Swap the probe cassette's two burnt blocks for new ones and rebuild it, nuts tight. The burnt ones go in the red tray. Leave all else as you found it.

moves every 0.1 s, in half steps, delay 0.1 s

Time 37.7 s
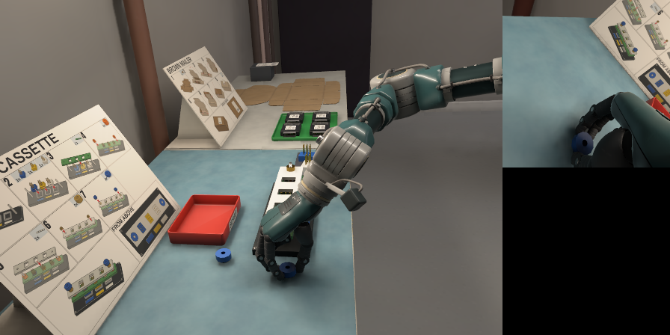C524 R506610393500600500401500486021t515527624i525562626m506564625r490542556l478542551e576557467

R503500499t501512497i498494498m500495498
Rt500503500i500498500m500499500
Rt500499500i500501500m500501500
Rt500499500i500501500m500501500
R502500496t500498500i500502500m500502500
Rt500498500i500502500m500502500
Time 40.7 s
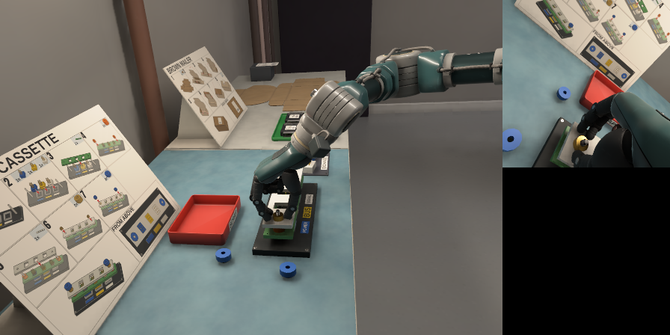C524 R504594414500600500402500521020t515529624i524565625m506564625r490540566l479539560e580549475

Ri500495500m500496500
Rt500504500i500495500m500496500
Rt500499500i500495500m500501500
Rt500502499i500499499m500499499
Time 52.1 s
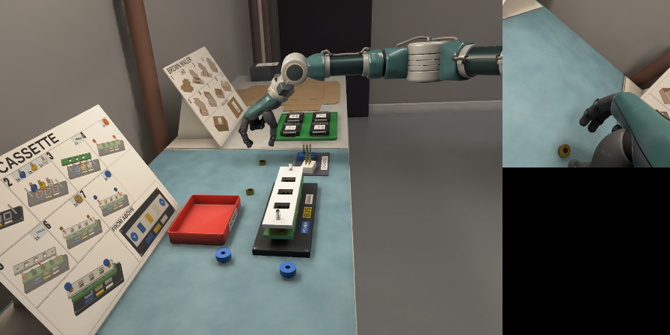C524 R498594514500600500402500521051t515514624i524580625m506580626r490541565l479539559e604547495

R514442436e509476509
R518476409
R520496392
R521500390
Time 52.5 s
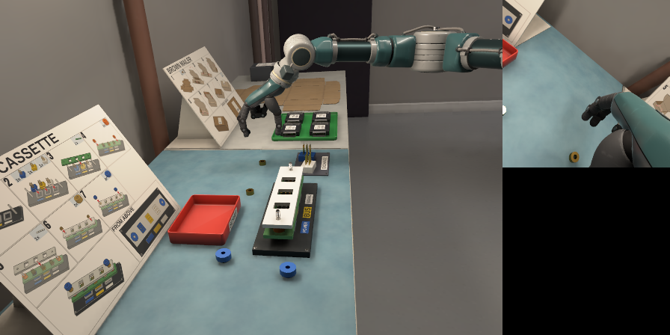C524 R501584499500600500402500521068t515505624i524588625m506588626r490540566l479539560e607542497

R521498390
R520498392
R520498392e487498494
R519500389e480492490
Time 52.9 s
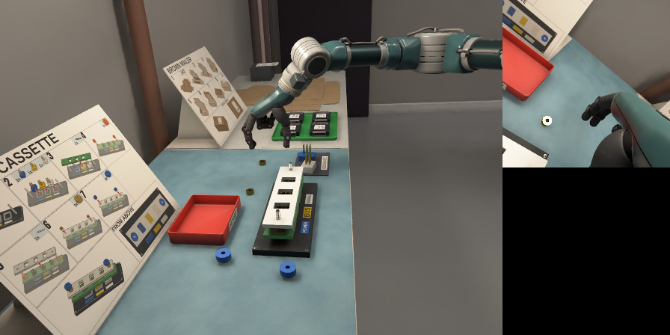C524 R504584477500600500402500521068t515505624i524588625m506588625r490540566l479539560e608543498

R519498389e474500485
R520498392e470502483
R520502392
R521506394
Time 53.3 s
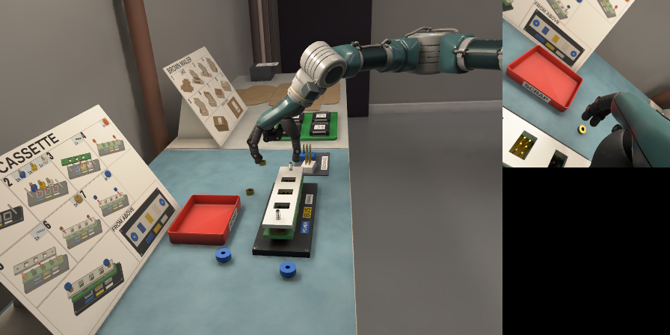C524 R508585454500600500402500521068t515505624i524588625m506588625r490540566l479539560e603542495

R515526420
R509554455
R505558485
R503540495
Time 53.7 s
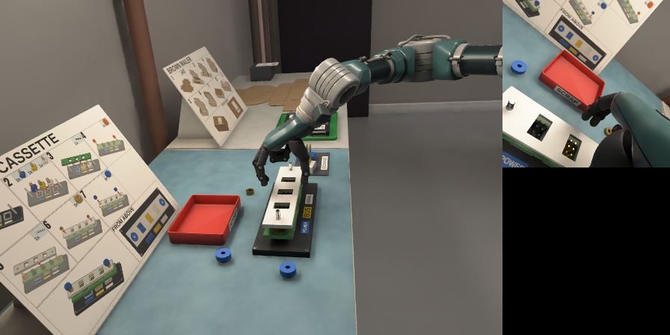C524 R510592440500600500402500521068t515505624i524588625m506588625r490540566l479539560e597545491

R503522499
R502514496t500502500i500498500m500498500
R501508498t500506500i500495500m500495500
R501506498i500495500
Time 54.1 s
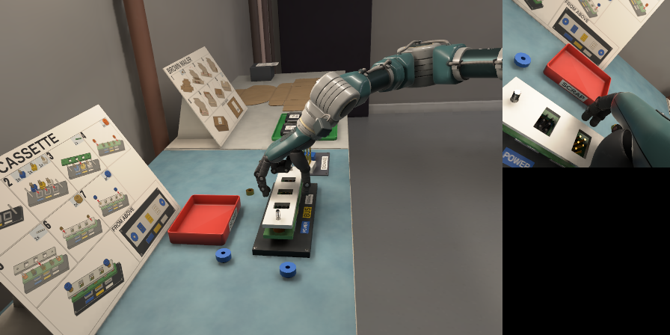C524 R510597440500600500402500521066t515506624i524587625m506587626r490540566l479539560e597548491

Rt500505500i500495500m500495500
Rt500504500i500495500m500495500
Rt500504500i500495500m500495500
Rt500499500i500499500m500498500
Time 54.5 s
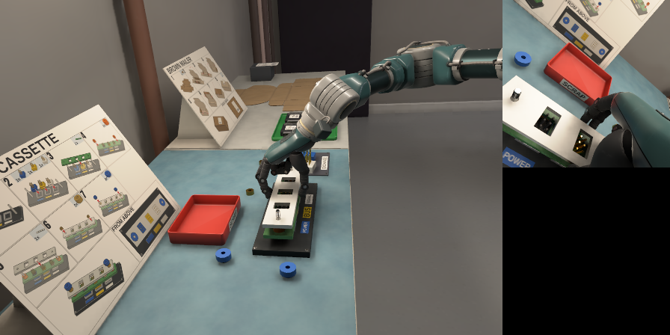C524 R510597441500600500402500521054t515512624i524581625m506581626r490540566l479539560e597549491

Rt500508500i500497500m500497499r500500499l500500499
Rt501518498i499492499m500492498r500500497l501500497
Rt502527495i499488498m500488497
Ri499488498r500500497l501501497
Rt502527494i499486498m500486496r500500497l501500497
Rr500500497l500500498
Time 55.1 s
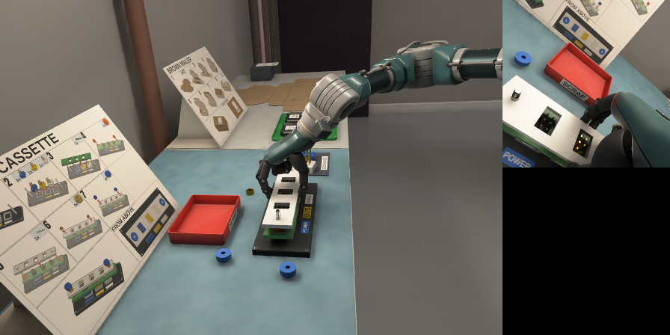C524 R510597441500600500402500521050t515514624i524580625m506580625r490540563l479539557e597549491

Rr500500497l500500498
R502496496
R502494496m499486497r500501497l500501498
R502486496
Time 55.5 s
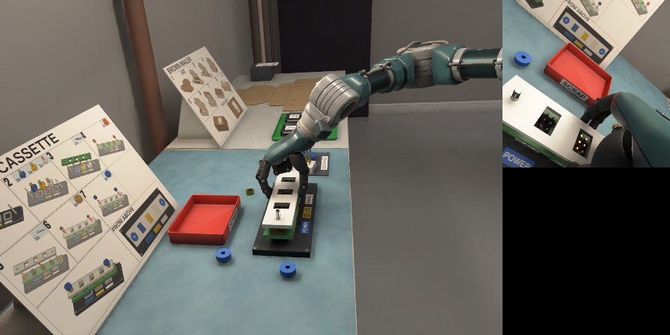C524 R510597440500600500402500521050t516514624i524579625m507579625r491540559l479539554e597549491

R501478498
R501474498r499501499l500501499
R501476498e501482503
R502484496e498490499
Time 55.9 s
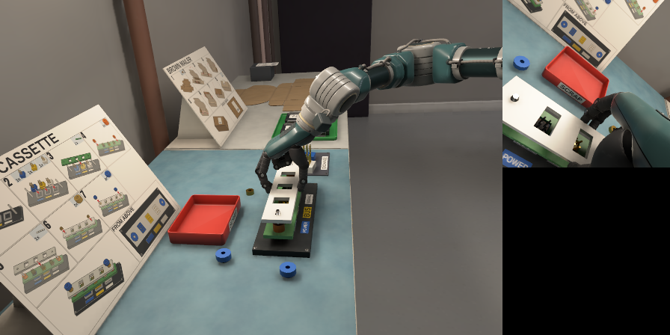C524 R510594440500600500402500521050t516514624i524579625m506579625r490541557l478541552e597547491

Rr500502499l500501499e500496500
hold
R503498499
R503496499
R501490498
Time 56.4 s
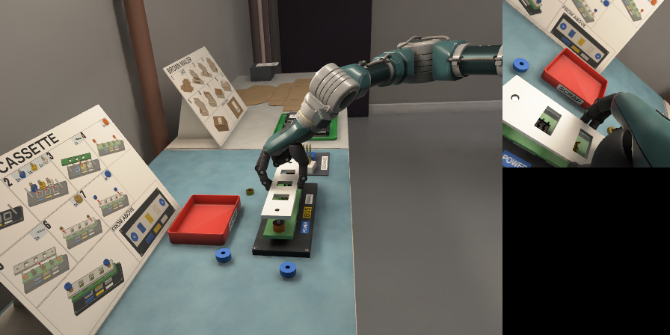C524 R510592440500600500402500521050t515514624i524579625m506579625r490543556l478542551e597546491

R501480498
R502472496
R503466499
R497464516
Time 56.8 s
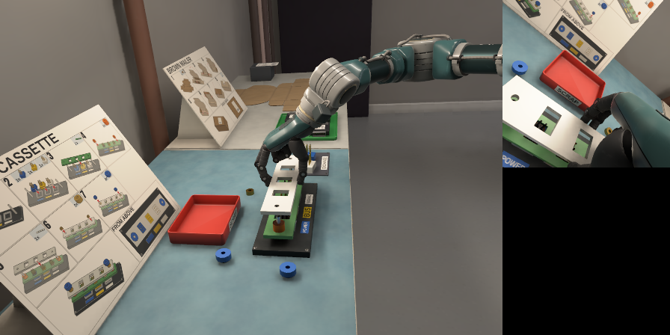C524 R510589440500600500402500521050t515514624i524579625m506579625r490543556l478542551e597545491

R488466539
R481478566
R473490587502498501500
R470502601
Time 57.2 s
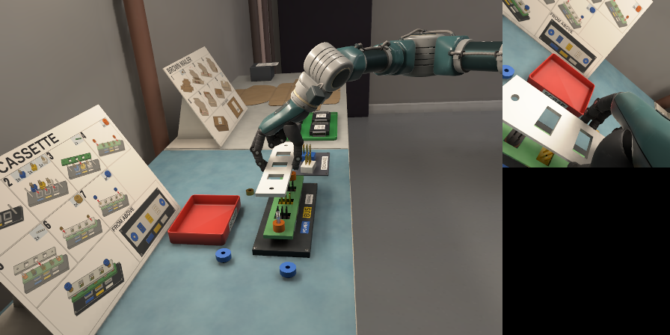C524 R507583448500600500402500521050t516514624i524579625m506579625r490543556l478542551e599542492

R468508605e519500512
R468512602500500500500e508496506
R468514600
R470524597
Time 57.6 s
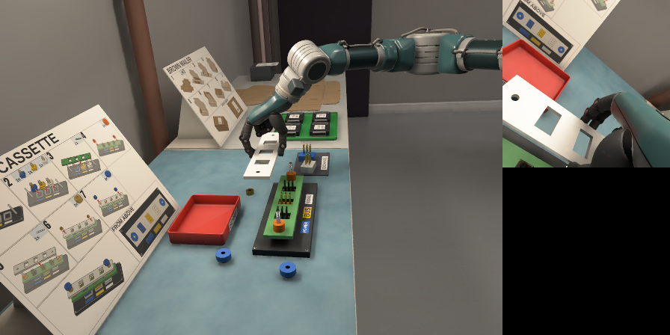C524 R501585470500600500402500520050t516514624i524579625m506579625r490543556l478542551e602542495

R473540591502500501500
R479564570
R486580547
R494578522
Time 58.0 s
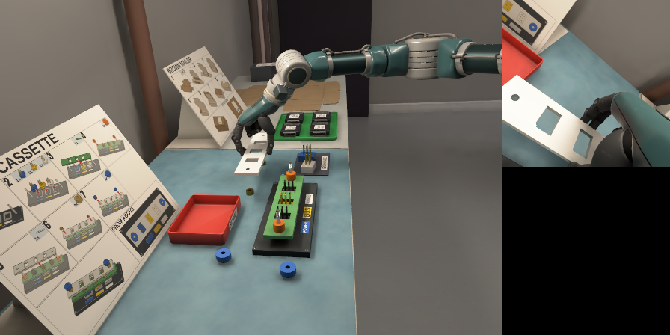C524 R495594489501600501402501520050t516514624i524579625m506579625r490543556l478542551e601546494

R500564504
R504542497
R504526497
R504512497t501526495
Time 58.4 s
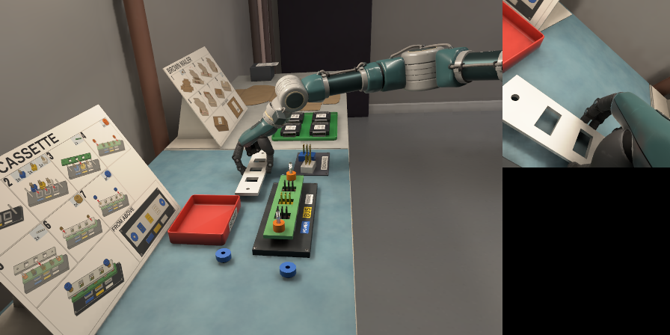C524 R494608492501600501402500520050t516514624i524579625m506579625r490543556l478542551e601551493

hold
hold
R501500498t500523496i499488499m500488498
R501498498t500510499i500495500m500495499
Rt500499500i500501500m500501500
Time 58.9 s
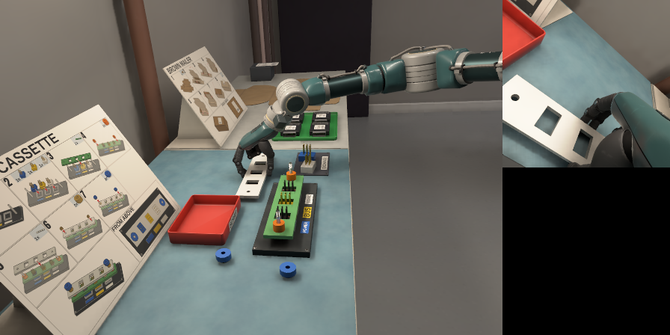C524 R494609493500600501402500520051t515514624i524579625m506579625r490543556l478542551e601552492

Ri500501500
Rt500499500i500502500m500502500
Rt500499500i500502500m500502500
Rt500496500i500504500m500504500
R504494497t500492500i500507500m500507500r500499502l500499501
R504484497t500494500r500498506l501498505
R502468496t500497500i500503500m500503500r500499504l500498504e497484501
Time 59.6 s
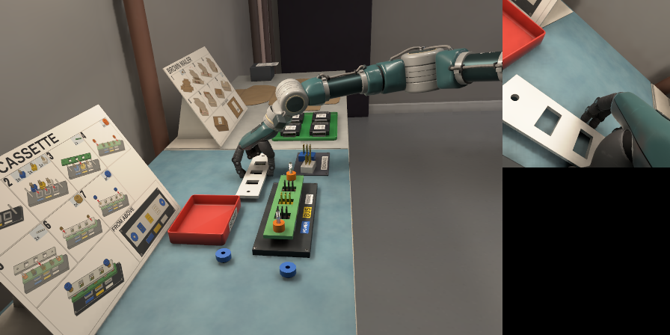C524 R494609493500600501402500520063t515507625i524585626m506585625r490543556l478542551e601552493

R502454496r500497504l501499506
R501438498t500501500r500498504
R503420499l501499503
R501402498
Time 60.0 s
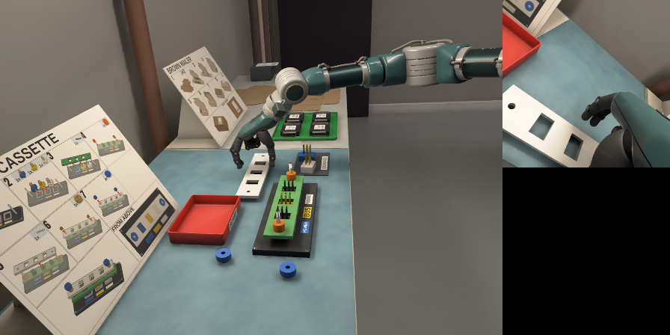C524 R494600492500600501402500520069t515505625i524588626m506588625r490539563l479540558e601548493

R502392496r500501501l500500501
R512398484t500504500i500496500m500495500r500501502e503458504
R536424458t500510500i500490500m500489500e518468513
R559456435t500511500i500489500m500488500
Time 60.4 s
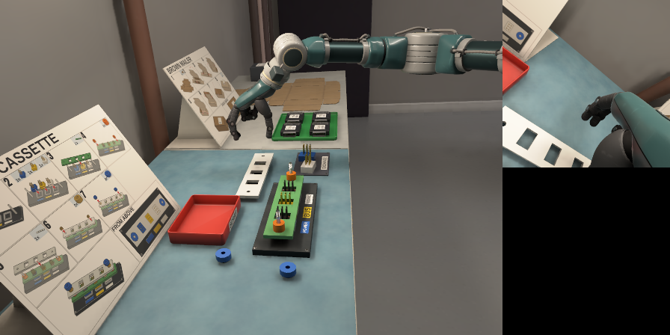C524 R494580492500600501402500520066t515506625i524587626m506587625r490540565l479539559e601541494

R570482421t500511500i500488500m500488500
R574498414498502499500t500509500i500495500m500495500
R574510414t500503500i500495500m500496500
R560534429498500499500t500503500
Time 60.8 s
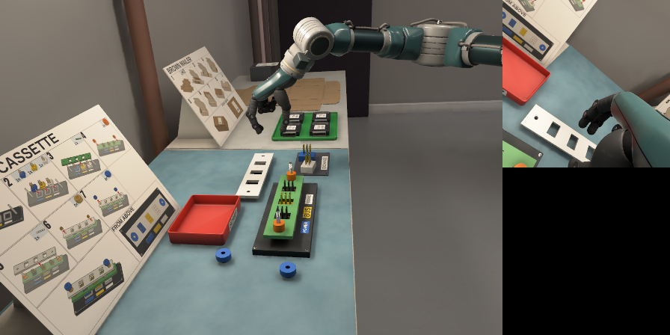C524 R507574477500600501402500520039t515519625i524574626m506573626r490540566l479539560e609539498

R534572459t500502499i500497499m500497499
R512598484t500501500i500499500m500499500e510528503
R504598496t500501500e506524501
R504576497
